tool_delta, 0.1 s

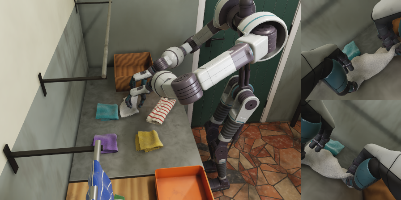R -112 1043 1495, -31 95 -4, -94 -31 -13, 1, tips 21 43 154, 29 65 155, 6 65 155. L -106 1053 1341, -15 99 -2, 99 15 3, 36, tips 21 -30 153, 30 -86 155, 6 -87 154. Base. Camera 1913, 0 60 80, 100 1 0

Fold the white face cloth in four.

R497498502495500500499t504528490i500482492m500491495 L500501501500500502499t500500500i500501500m500500500 B500500500
